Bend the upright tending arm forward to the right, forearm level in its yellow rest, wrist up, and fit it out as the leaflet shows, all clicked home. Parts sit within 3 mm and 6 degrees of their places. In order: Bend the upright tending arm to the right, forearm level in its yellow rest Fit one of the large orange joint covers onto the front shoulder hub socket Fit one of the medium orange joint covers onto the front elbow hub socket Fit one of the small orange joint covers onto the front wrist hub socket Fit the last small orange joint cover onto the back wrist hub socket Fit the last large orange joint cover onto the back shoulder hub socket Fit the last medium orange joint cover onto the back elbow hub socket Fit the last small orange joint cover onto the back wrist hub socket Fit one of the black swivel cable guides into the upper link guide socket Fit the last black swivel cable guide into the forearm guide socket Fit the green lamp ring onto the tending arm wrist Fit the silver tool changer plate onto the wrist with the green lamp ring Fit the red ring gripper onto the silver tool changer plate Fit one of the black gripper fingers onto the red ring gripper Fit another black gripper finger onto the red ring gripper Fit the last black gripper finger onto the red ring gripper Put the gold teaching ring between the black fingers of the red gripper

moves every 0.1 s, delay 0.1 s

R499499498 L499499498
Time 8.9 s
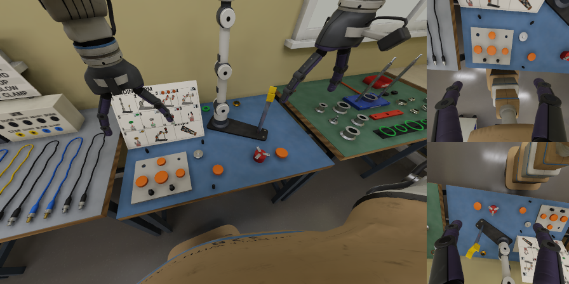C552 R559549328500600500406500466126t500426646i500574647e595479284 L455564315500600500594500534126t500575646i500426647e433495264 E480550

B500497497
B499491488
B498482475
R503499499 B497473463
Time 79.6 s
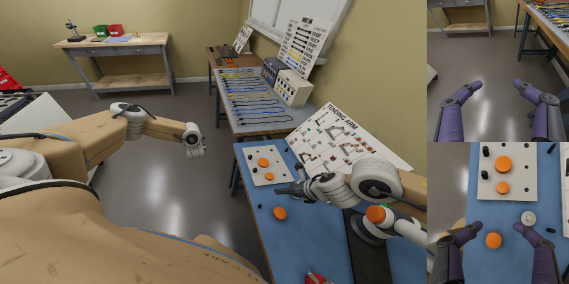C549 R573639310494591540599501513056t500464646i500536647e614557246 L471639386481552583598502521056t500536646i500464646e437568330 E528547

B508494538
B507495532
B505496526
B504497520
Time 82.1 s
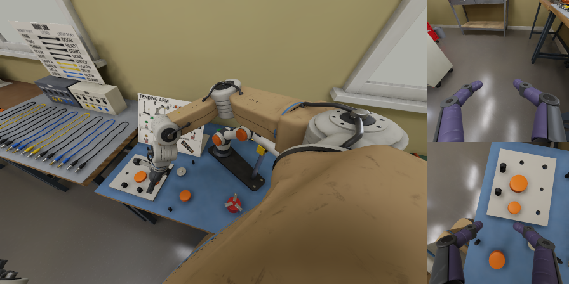C548 R438639318460591503511501599056t500464646i500536647e510557343 L341639237414552501502502600056t500536646i500464646e388568190 E452547

hold
hold
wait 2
R501492498500502501500
R501487497501505502500
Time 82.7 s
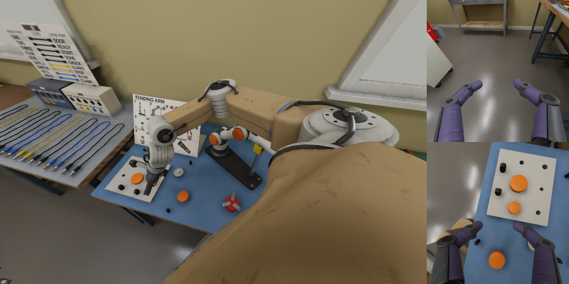C548 R438639317460591503510501599056t500464646i500536647e509557343 L341639235414552500501502600056t500536646i500464646e388568189 E451547

R500495498502509504500
R498508500502513506500
R495518507502515507500
R492523513502515507500
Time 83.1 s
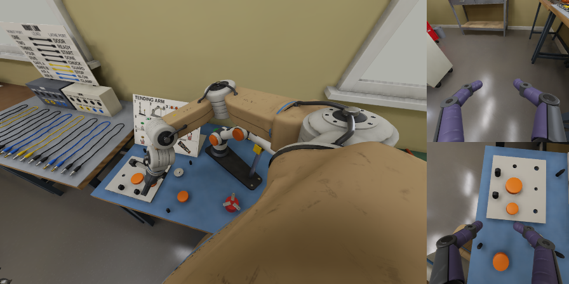C548 R437639317455588511525501597056t500464646i500536647e509561342 L341640235414552500501502600056t500536646i500464646e388568189 E451547

R489526519503515506500
R487525523503514506500
R487521522503511506500
R490514517503507504500
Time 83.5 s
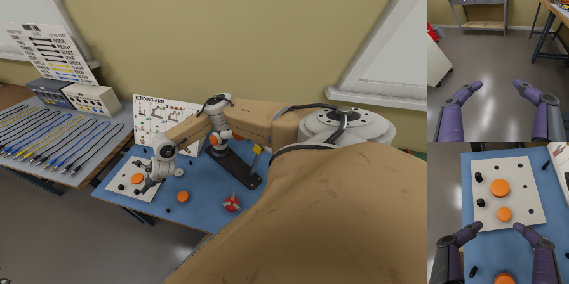C548 R431650326451584524545500589056t500464646i500536647e508568338 L341640235414552500501502600056t500536646i500464646e388568189 E451547

R495507510502504503500
hold
hold
hold
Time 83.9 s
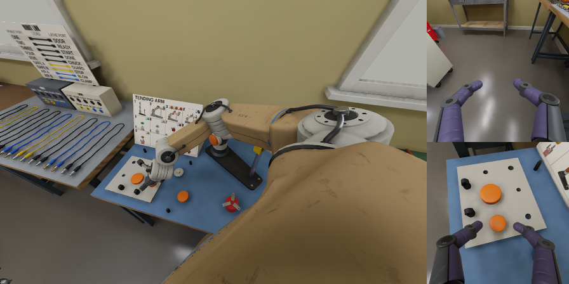C548 R429654330450582529550500587056t500464646i500536647e507570337 L341639235414552500501502600056t500536646i500464646e388568189 E451547

hold
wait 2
R500498499
hold
hold
